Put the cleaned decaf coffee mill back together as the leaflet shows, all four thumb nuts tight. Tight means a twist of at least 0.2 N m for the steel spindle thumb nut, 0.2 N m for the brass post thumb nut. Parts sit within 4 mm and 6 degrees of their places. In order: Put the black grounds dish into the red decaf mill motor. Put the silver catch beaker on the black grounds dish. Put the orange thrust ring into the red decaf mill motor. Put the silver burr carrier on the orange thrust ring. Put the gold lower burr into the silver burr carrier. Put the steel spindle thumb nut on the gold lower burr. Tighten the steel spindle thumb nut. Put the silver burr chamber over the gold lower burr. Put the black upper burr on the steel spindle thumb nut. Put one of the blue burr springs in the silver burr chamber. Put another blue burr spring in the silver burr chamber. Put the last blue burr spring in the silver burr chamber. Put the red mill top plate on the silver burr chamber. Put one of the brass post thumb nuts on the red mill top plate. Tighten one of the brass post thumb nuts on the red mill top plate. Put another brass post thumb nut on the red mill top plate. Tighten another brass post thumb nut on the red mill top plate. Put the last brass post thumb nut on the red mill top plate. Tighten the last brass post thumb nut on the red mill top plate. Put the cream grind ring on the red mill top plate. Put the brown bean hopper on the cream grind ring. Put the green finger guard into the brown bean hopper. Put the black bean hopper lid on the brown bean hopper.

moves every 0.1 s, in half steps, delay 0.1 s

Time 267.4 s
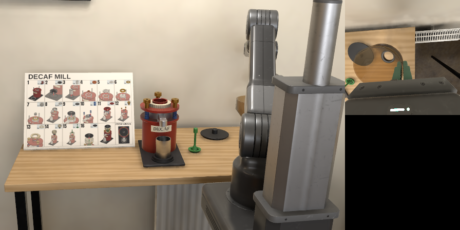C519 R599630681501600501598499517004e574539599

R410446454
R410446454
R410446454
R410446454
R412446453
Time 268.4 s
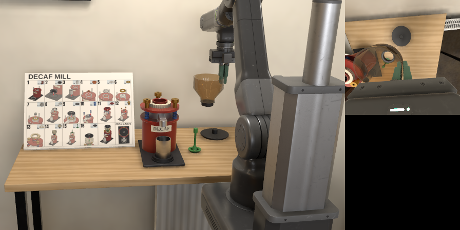C519 R551602656501600501598499517004e553512570

R412448453
R412448453
R413448454500502503500
R410450454
R409460452
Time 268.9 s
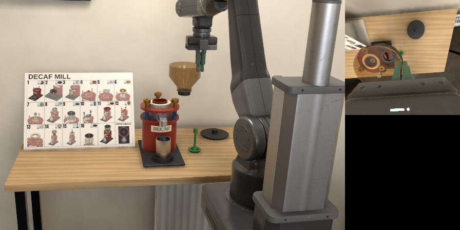C519 R527588644500600501599500517004e546506557

R409476452
R424502459
R445524471
R471532484
R491528491
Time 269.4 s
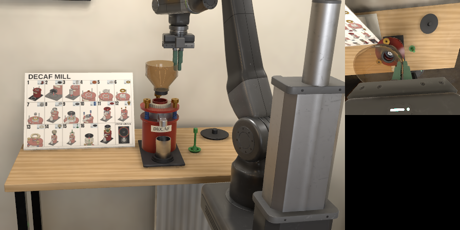C519 R507587634500600500599500517004e540504550

R499516496
hold
hold
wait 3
R506498498
hold
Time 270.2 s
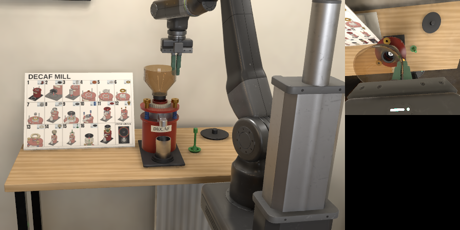C519 R506591633500600500599500517004e539504551

hold
R502498499
hold
hold
R500502497
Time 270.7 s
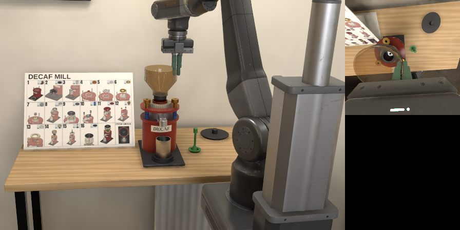C519 R507591633500600500599500517004e539504551

R500506497
R500508497
R500508497
R502508496
R503508498
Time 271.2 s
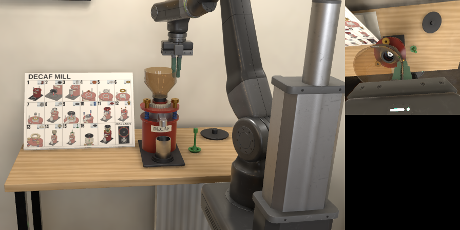C519 R507593633500600500599500517004e539505551

R502508499
R502508499
R500508497
R502506496
R502504499
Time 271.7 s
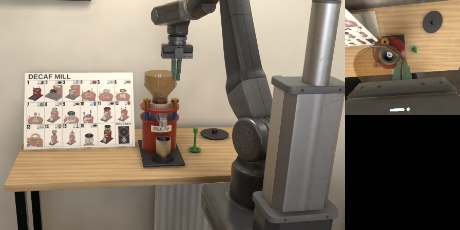C519 R507596633500600500599500517004e538505552

hold
hold
hold
R502498499500500500500
hold
hold
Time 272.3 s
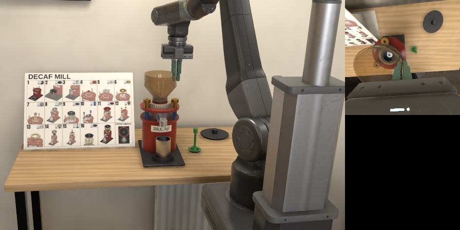C519 R507596633500600500599500517004e538505552

hold
R500498497500500500513
hold
hold
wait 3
R503492498
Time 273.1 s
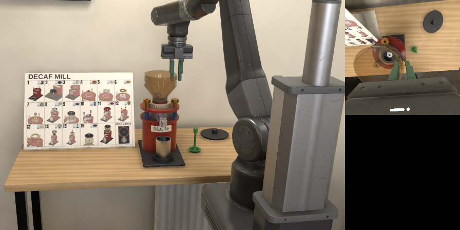C519 R507596633500600500599500517017e538505552

R503478498
R503460498503498500500
R508446497503496500500
R518446494506492501500
R537466493511482502500
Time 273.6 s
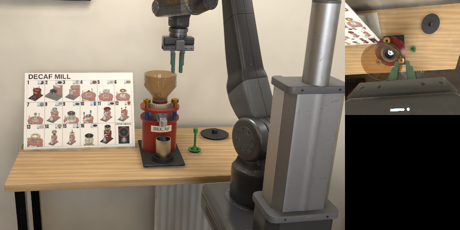C519 R507588633500600501598500518017e540504550

R553496491514476502513
R557534491515474504500
R551566493514476505500
R540586494511480505500
R528594495508486504500
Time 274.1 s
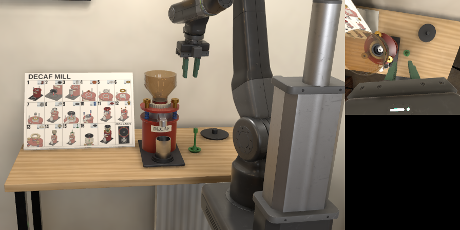C519 R519592632495599512593500538030e548500542

R523598494507490503500
R521598495506490501500
R519598496506492501500
R516598496504494502500
R509594496504496502500
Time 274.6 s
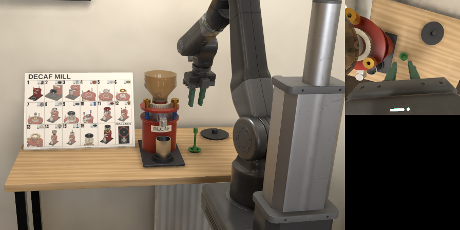C519 R526619631491598517588500548030e546503550

R505578496503496500500
R503552498
R503528498
hold
R500500497
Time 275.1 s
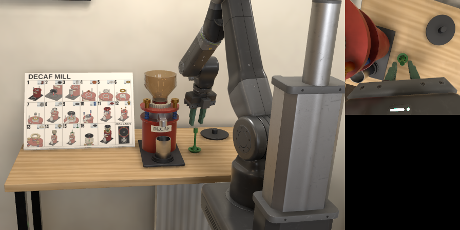C519 R527637631490598518587500550030e542508561

hold
hold
R499510498
R499524498
R499532498
R500530497500500500481
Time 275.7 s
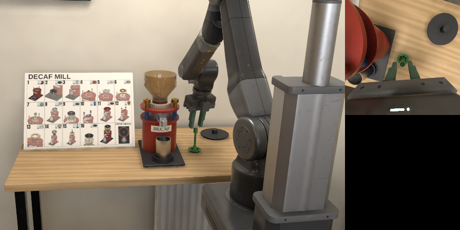C519 R527641631490598518587500550030e541510563

R500520497
R502510499
hold
hold
hold
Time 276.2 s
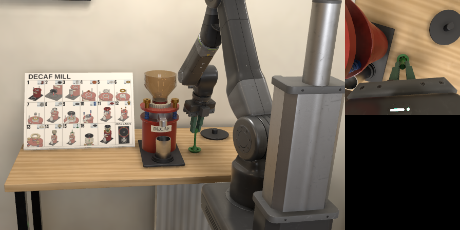C519 R527645631490598518587500550015e539512566

hold
R500500497500500500495
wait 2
R500476497
R500448497
R500418497
R499400498
R494392499
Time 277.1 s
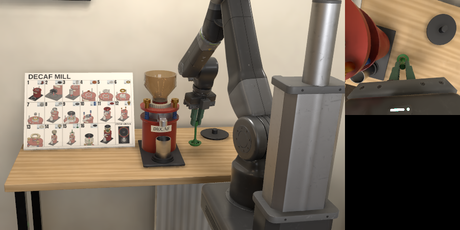C519 R527638630490598518587500550015e542508559

R490392500
R486394501
R483394500
R484392499
R484392499
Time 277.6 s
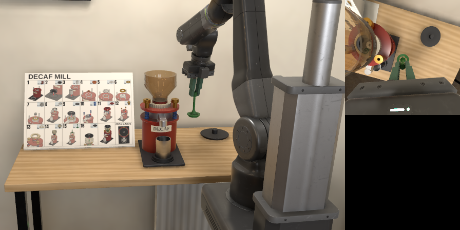C519 R524606631490598518587500550015e548500543

R484394499
R483394500
R481394501
R477398499
R460418499
